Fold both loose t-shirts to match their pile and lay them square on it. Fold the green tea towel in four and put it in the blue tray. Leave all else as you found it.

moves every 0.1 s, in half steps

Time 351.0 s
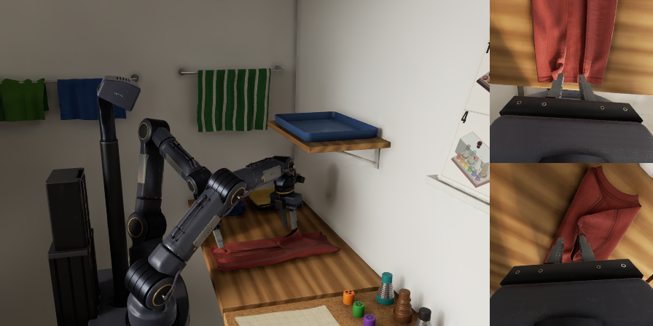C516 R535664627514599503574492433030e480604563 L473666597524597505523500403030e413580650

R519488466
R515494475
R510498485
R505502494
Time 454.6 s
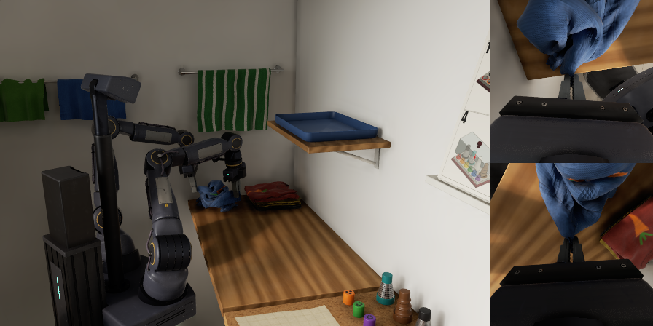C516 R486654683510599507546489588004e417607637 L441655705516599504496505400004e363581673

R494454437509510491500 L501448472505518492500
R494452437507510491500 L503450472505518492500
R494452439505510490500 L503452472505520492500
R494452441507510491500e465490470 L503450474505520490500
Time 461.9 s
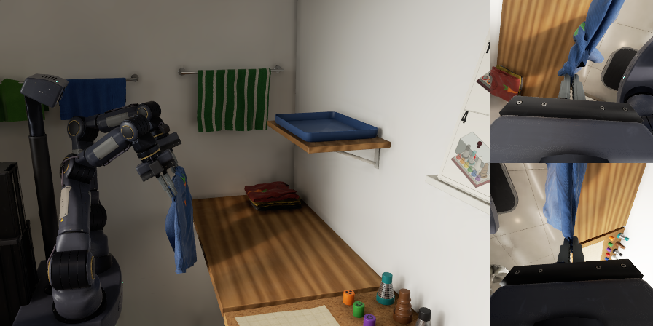C516 R440614576544590498588457519004e356603610 L433615639540591486416530455004e340582676

hold
hold
hold
hold
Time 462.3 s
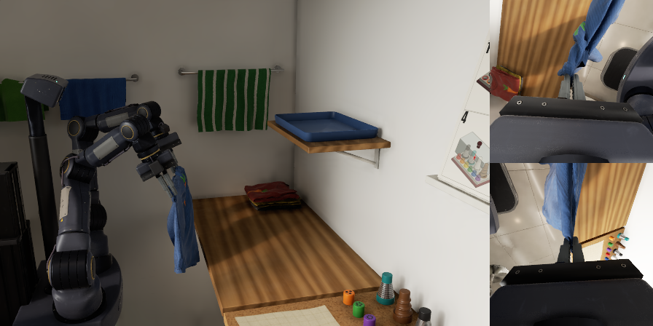C516 R440614576544590498588457519004e356603610 L433615639540591486416530455004e340582676

hold
hold
hold
hold
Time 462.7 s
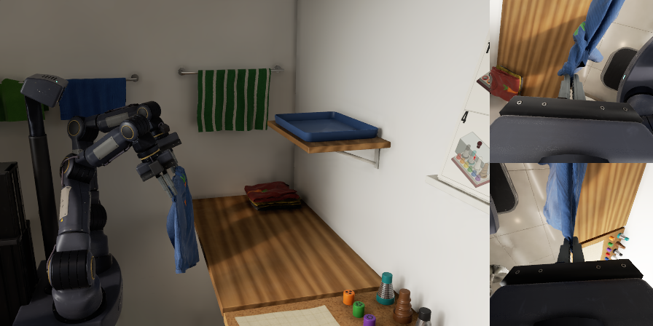C516 R440614576544590498588457519004e356603610 L433615639540591486416530455004e340582676

hold
hold
hold
hold
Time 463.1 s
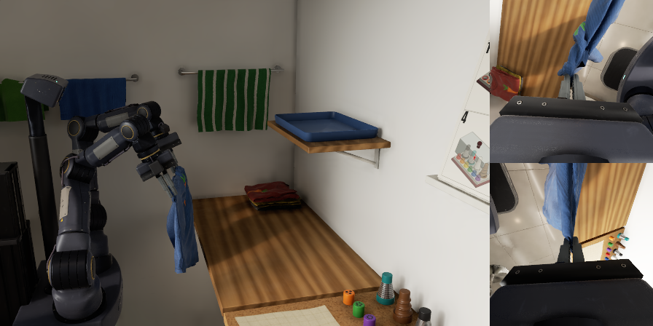C516 R440614576544590498588457519004e356603610 L433615639540591486416530455004e340582676

hold
hold
hold
hold
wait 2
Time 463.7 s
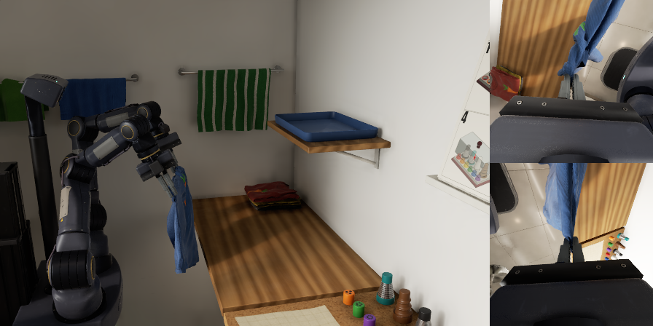C516 R440614576544590498588457519004e356603610 L433615639540591486416530455004e340582676

R494500501 L494498501 B501498500
R489500505 L489498505 B503496500
R485498509 L487498509 B505493500
R483498510 L483500512 B507491500
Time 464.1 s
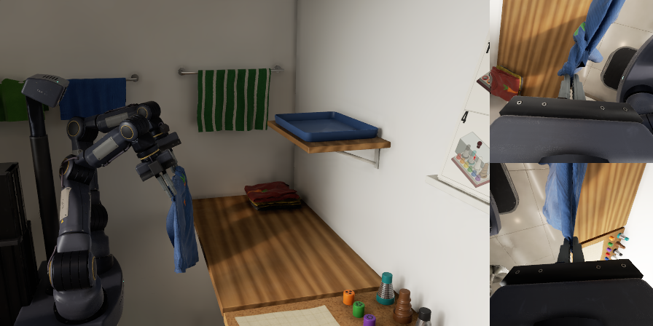C516 R439614576544590498588457519004e356604609 L433614640540591486416530455004e340582676

R481500512 L481500514 B508490501
R481500512 L481500514 B508490501
R481500514 L481498514 B507490501
R481498510 L483498510 B507491500
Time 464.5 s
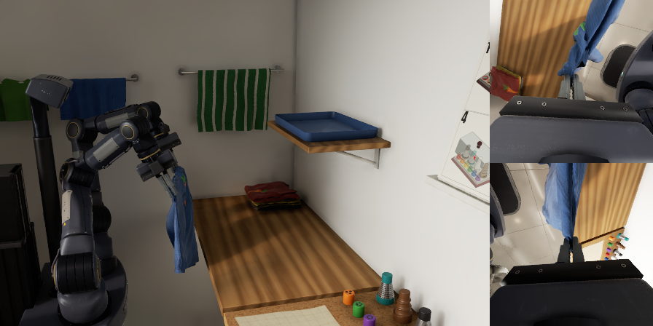C516 R440615576544590498588457519004e356606607 L433615639540591486416530455004e340583674

R485498507 L487498509 B505493500
R494500503 L494498503 B503496500
L494498501
hold
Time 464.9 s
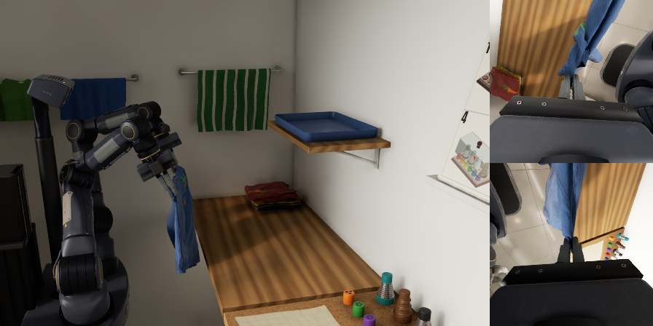C516 R440615576544590498588457519004e357607605 L433615639540591486416530455004e340584673

hold
hold
hold
R505508507502500502500 L510498503502500500500
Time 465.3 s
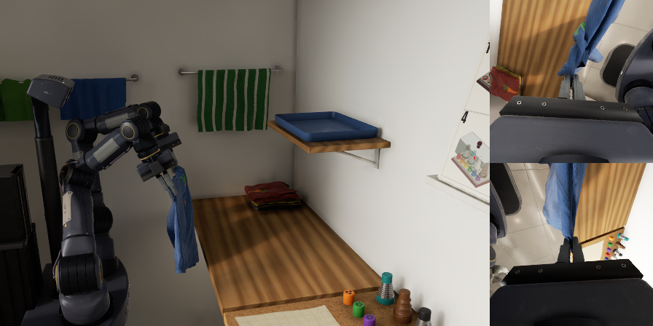C516 R440615576544590498588457519004e357607605 L433615639540591486416530455004e340584673

R514516518504500502500 L523498510504500500500
R525526527506500505500e506496499 L538498518506498503500
R533534533508498505500e510494497 L550498521506498503500
R537538534509498507500e515492495 L556498522508498503500
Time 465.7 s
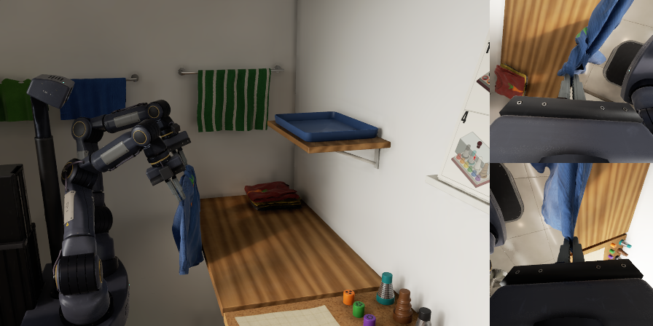C516 R446621583541591502590460519004e359606606 L442614644538592490416530455004e346582670

R539540532511500507500e522494498 L558498522508498503500
R540538526510500505500 L557498516508500503500
R540540520508502505500 L557502514508500503500
R543542516506504505500 L559512512506500503500
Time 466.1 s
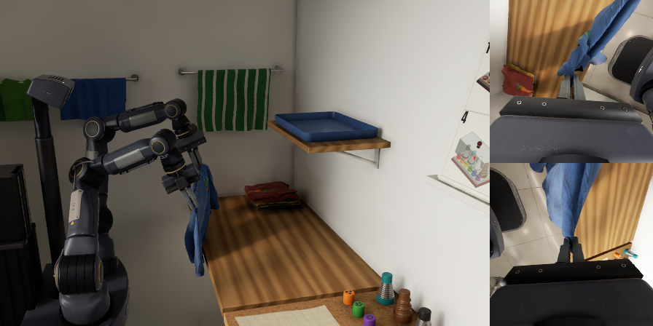C516 R455630589536593508592463515004e365606606 L455615648535594495415530456004e359581665

R545542515504506504500e532500505 L561522512506502503500
R543540514502508502500e524494498 L557532512
R541540512502508502500 L555540510504504500500
R537542510504508502500 L549544509504504502500
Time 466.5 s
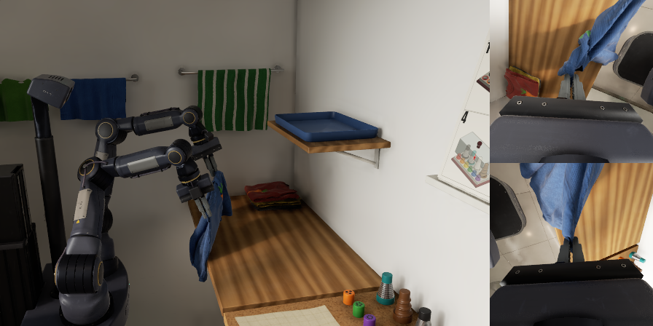C516 R464638592534594507593465511004e372606607 L467622651534594497414529458004e371582662

R531542507504508502500 L544546506506504503500
R524540498504510502500 L536544500506504503500
R521540488504510502500e522500498 L531546493506502505500
R520542476504510504500e521486486 L528548481508502505500
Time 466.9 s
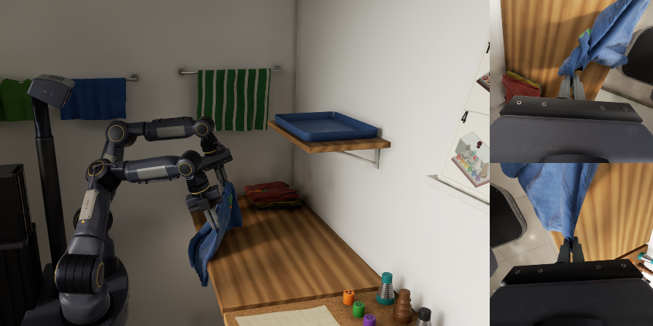C516 R471649592532594508594467503004e377608609 L477634651530595501412528461004e380584660

R521542466502512504500e527490489 L527550469508504505500
R520540460502512502500e533498495 L526552460508504505500
R518538456504510502500e536502498 L524552458508504505500
R517538455504510502500e537502496 L520552458506504505500
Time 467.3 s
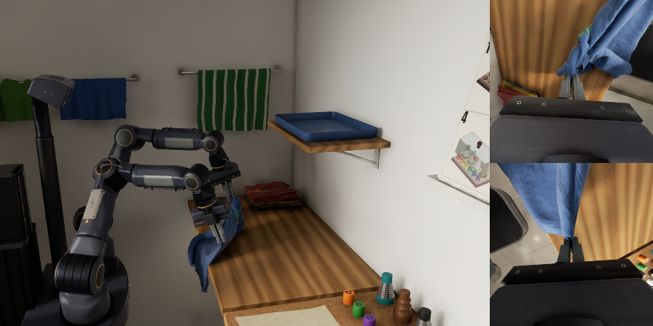C516 R475657584531595507595469495004e384607607 L482644644526596505410526465004e389586655

R512536457502510504500e537502496 L520550460
R512532457502510504500e537504496 L518548460502504500500
R512530457502512504500 L518546460
R511530455502512504500 L516548457502504500500
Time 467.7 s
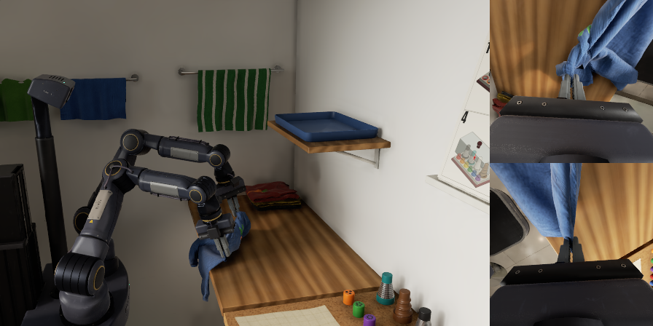C516 R479665574528596506595473486004e391607606 L487656634525597506409526467004e396589650

R511528455502510504500 L517546455500504500500
R511526455504510502500 L515544455500504500500
R508524457504510502500 L512542459
R506518464502508502500 L509532467500502500500
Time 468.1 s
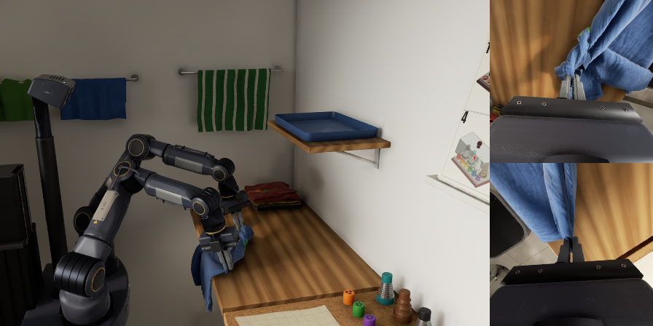C516 R481671566526596506595475480004e399607603 L490665626525597506408526469004e402593645

R505512472 L507522475
R501504486500502502500 L503510486500502498500
R498500496 L498502496
hold
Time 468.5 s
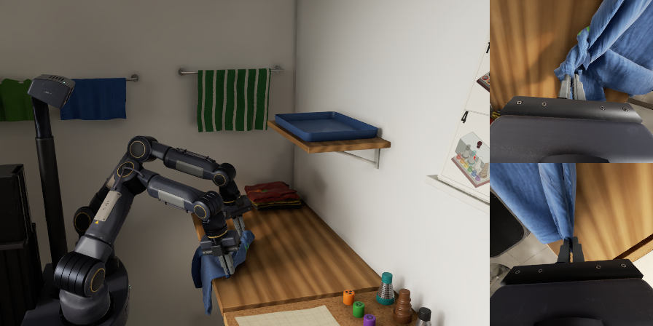C516 R482673562525597506595477478004e402607602 L491668623526596506408526470004e404594643

hold
L498498500
hold
hold
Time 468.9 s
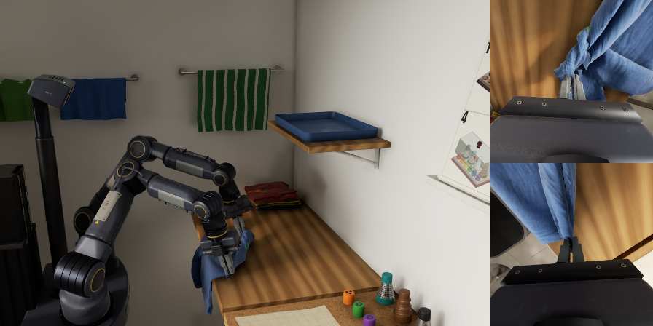C516 R482673562525597506595477478004e402607602 L491668623526597506408526470004e404594644

hold
hold
R498498500
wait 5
B501500500
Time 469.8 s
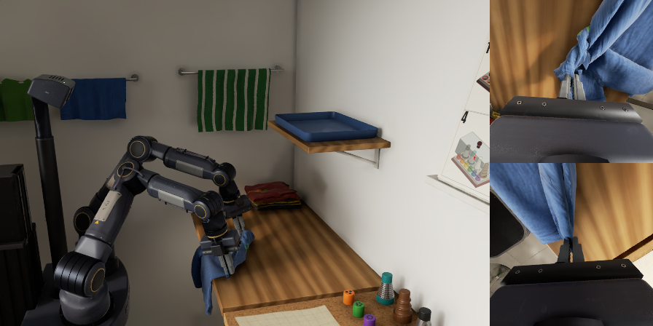C516 R482672562525597506595477478004e402607602 L491668623526597506408526470004e404594644

B508499500
B520499501
B534498501
B547497502
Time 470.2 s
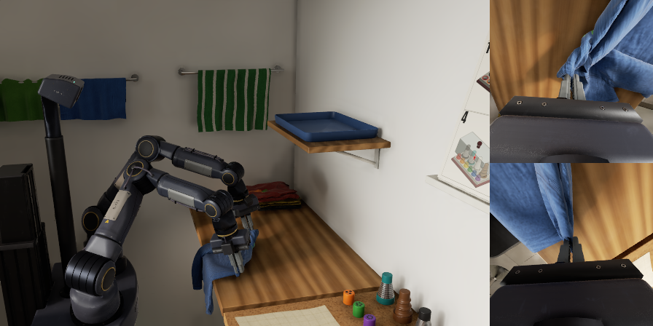C516 R492672564525597506595476478004e410607603 L501668625526596506408526470004e411594645

R502500500 B555496502
B558496502
B559497502
B558497502
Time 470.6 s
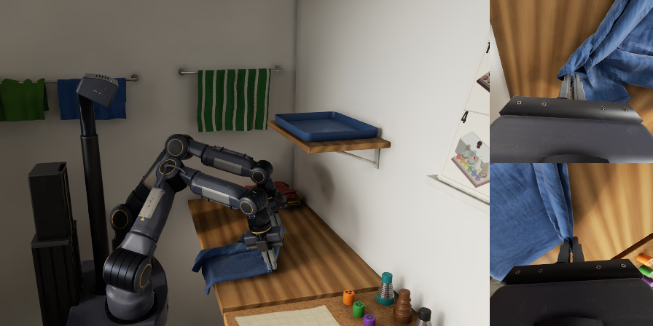C516 R518673569525597506595477479004e435607608 L527668629525597506408526469004e436594649

B550497502
B541497502
B528498501
B514499500
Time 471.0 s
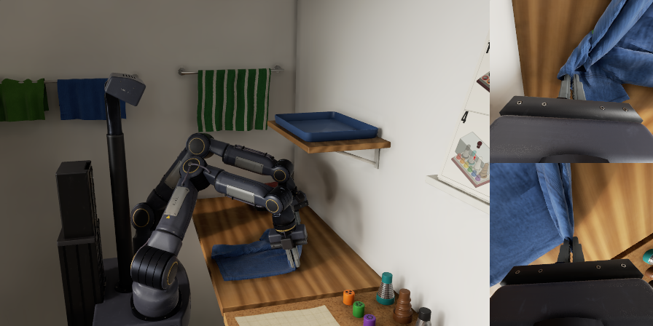C516 R534673572525597506595477479004e452607611 L542668633525597506409526469004e453594652

hold
hold
hold
hold
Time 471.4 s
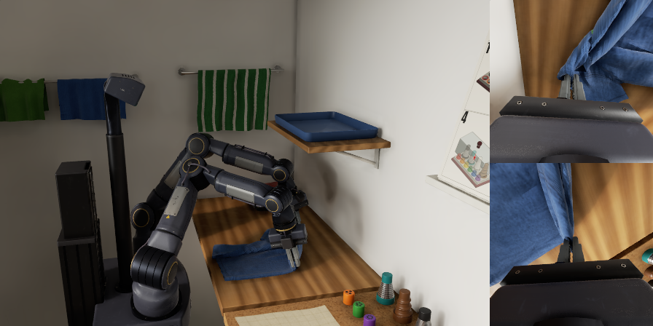C516 R534672572525597506595477479004e453607611 L542668633526596506409526469004e454594652

hold
hold
R498506500500502500500 L500516500500502504500
R498514498500502500513 L502530500499502510513
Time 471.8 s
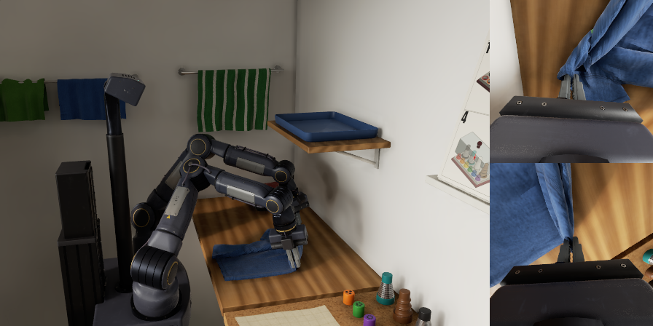C516 R534673572525597506595477479004e454608611 L542671633523597506408524469004e455595652

R498512498 L502524500
R498502498500502500531 L500506498498502504531
R496492498500502498500 L498496500
R496484496500500498534 L496488502500498500519
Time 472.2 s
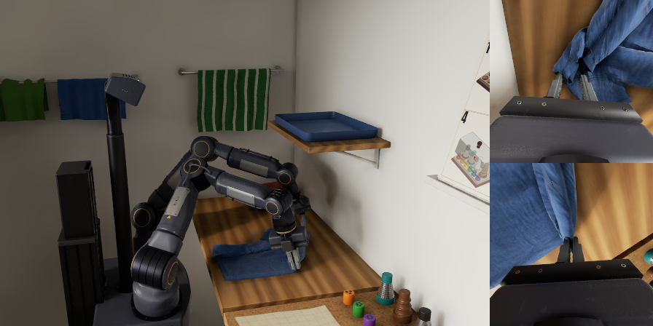C516 R534674572526596505595476478004e454608611 L543672633520598504407521470038e458597653

R493458491502500498500 L488460501500492496500
R489432487502500496536 L480432502499488494500
R483424486503502494500 L471426505497484494500
R481438490503504494500 L469440509497480494500
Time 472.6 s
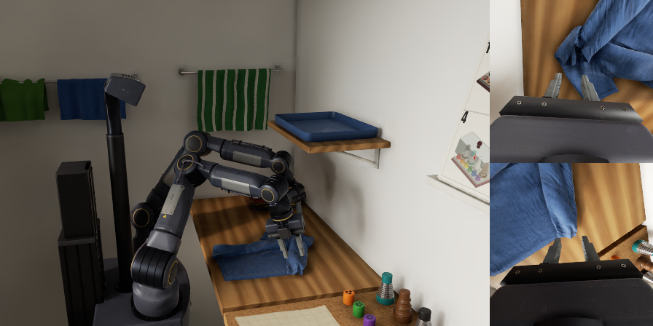C516 R531661569529596507594473477040e450603609 L538660634524597505411524460038e452592653

R479450490503506494500 L467452511495476493500
R475460491503506494500 L463460512495476493503
R475466491505506494500 L458466514492474495500
R473468491505508494500 L456470514492474495500
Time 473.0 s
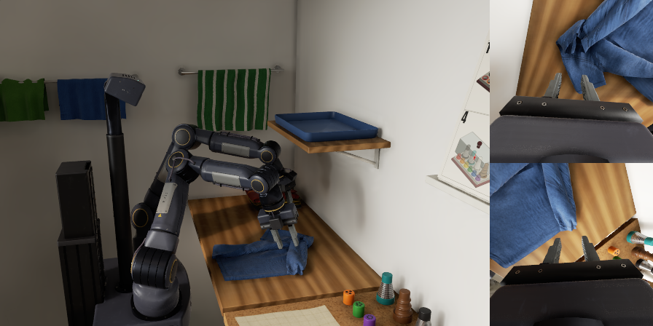C516 R526652567533594508591470472040e444600607 L530651636527596505422525443038e441586656

R471470491505508494500 L454474516493474493500
R471474491505508494500 L454474516495474493500
R471474491505508494500 L452476517494474495500
R469474491503506494500 L452476517492474495500
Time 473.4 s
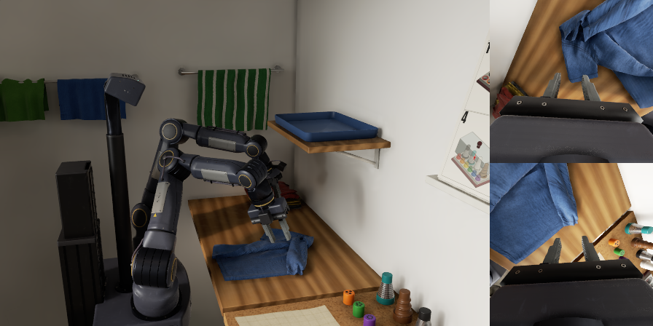C516 R521647565537592509588468466040e437599607 L522647639530595506434526429041e430582660

R469476493503506494500 L454476516493474493500
R469474493505508494500 L456476516493472493500
R471472493504508496500 L458476514492474495500
R473472493504508496500 L459474512492474495500
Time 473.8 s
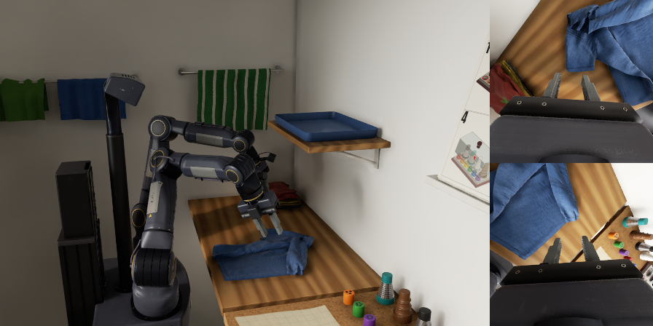C516 R514641564542590509585465460040e430598608 L512641643534594507452523415041e419580664

R473472493505508494500 L461474512492474497500
R471472493507508495500 L461474512492474497500
R473472493507508495500e481502504 L463476510490474497500
R473472491507508495500e481504504 L463476510490474497500
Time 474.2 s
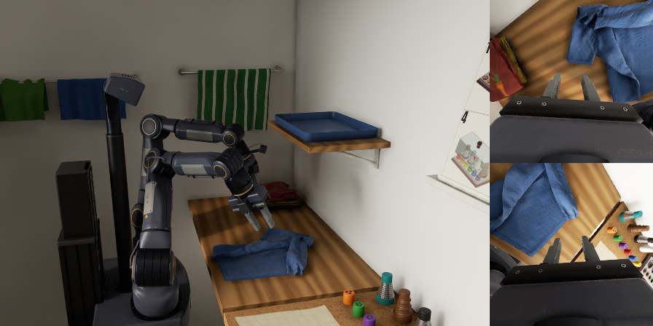C516 R509636563545588511581464454040e425598608 L504637646535594507469519407041e411579669

R471472493505508494500 L463476510492476495500
R471472493505508494500 L463476508492474495500
R473472493507508495500 L465478509490474497500
R475474493506508497500 L469480507490478497500
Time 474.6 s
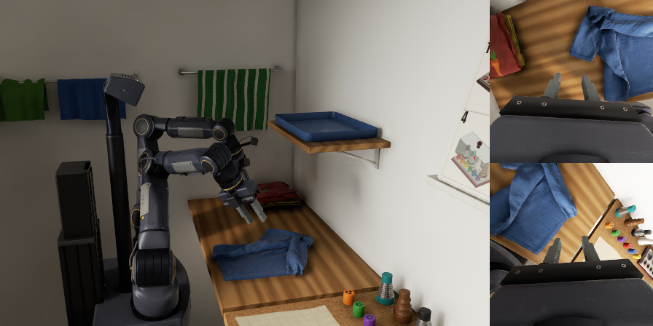C516 R502629561550586512576463446040e421599608 L496631648536593508490512401041e404580673

R478480496504506496500 L475484506494482497500
R486486497 L481488504496486500500
R492494495 L490492501
hold
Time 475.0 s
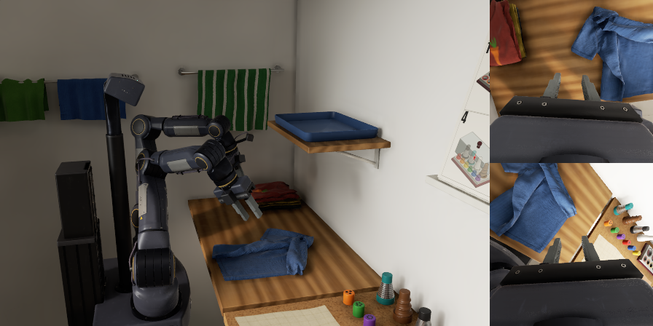C516 R500627561552585512574462445040e418599608 L493629649536593508498509400041e400581676

hold
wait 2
R500498500502500498500
R504500500504498498500
R508500499504496498500
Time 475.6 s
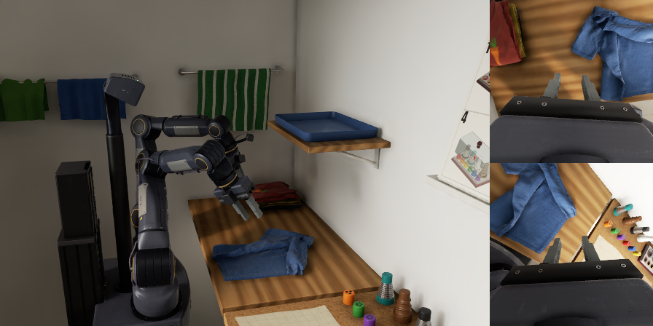C516 R500627561552584513575463445040e418598608 L493629649536593508498510400041e400581675

R510502499506494499500e496480478
R514502499508492499500e493474467
R518502502510492499500e494470459
R522502504514490497500e495468453
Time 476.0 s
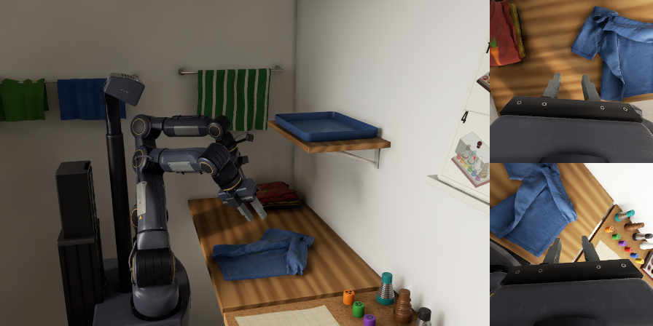C516 R503627561551583520577465446040e418593601 L493629649536593508498510400041e400581675

R523502508517488496500e493466447
R525488509517490488500e480468442
R527464507518496476500e462472438
R528444505521500466500e450478437
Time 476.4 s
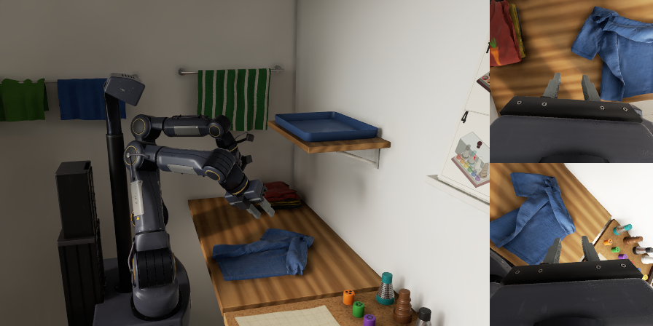C516 R510625563557574535578465447040e413586589 L493629649536593508498510400041e400581675

R526436501524504464500e448482435
R526436497528506465500e451486429
R527434493531508467500e454488421
R527438489533510471500e460490418
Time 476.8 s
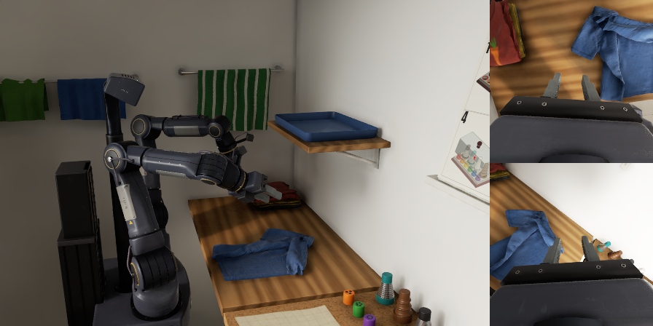C516 R516611563575549545565459437040e403583573 L493629649536593508498509400041e400581675

R527446487535512475500e468492414
R530456483538514480500e477496411
R532468481540514484500e487498410
R534480483539514490500e499500411
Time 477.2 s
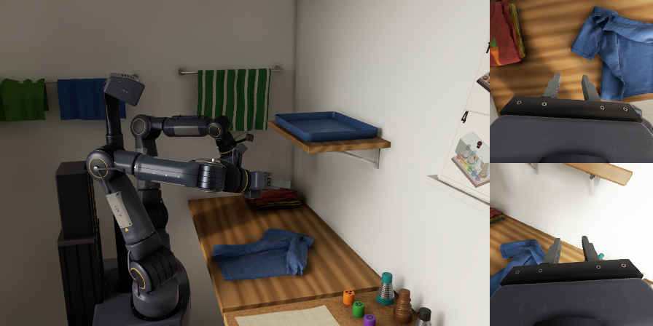C516 R523601559585524547553470421040e398582554 L493629649536593508498510400041e400581675

R537494488536514498500e508500416
R539510492534516503500e518502419
R540526498533516509500e528502422
R540538504531514513500e535504433
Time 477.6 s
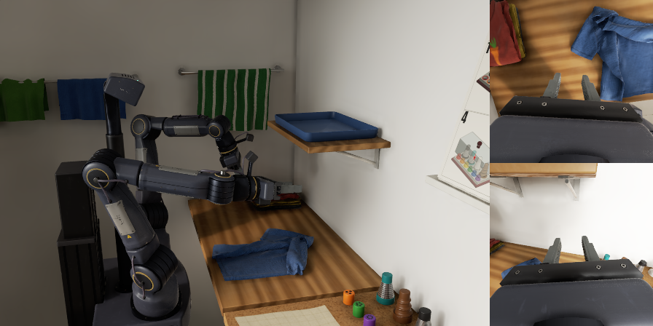C516 R531602558589514543545490411040e402582536 L493629649536593508498510400041e400581675

R537552512526514519500e542504440
R532562521522514522500e545504450
R525566529516512524500e550502461
R519576534511512527500e553502469
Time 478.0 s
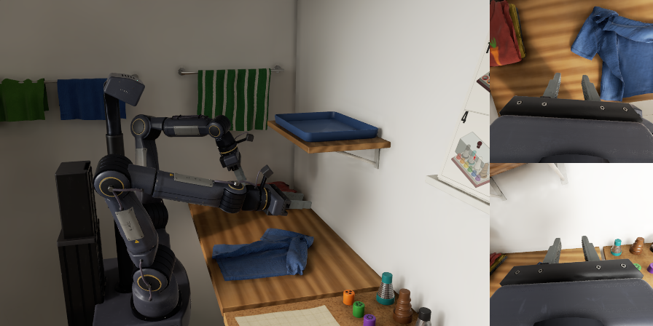C516 R539616562591522536534515407040e412583525 L493629649536593508498510400041e400581675

R512578537507512527500e553500477
R504578541503510526500e552500485
R496576538501508526500e549498493
R490574537497508526500e544498500
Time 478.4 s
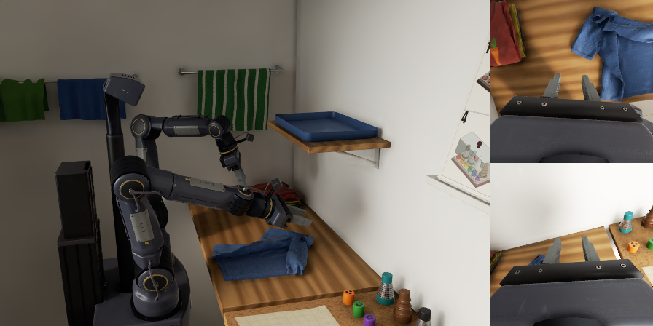C516 R541633570587539531522524406040e423583521 L493629649536593508498510400041e400581675

R484570535494508523500e542498506
R481562530492506521500
R479554528492504519500
R480550524492504517500
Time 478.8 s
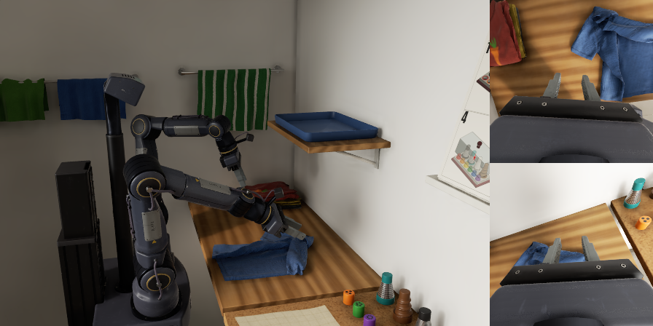C516 R537647577580554524514522403040e431582523 L493629649536593508498510400041e400581675

R480540518493504513500
R481532514493504511500
R483526510493502509500
R487518509493502507500
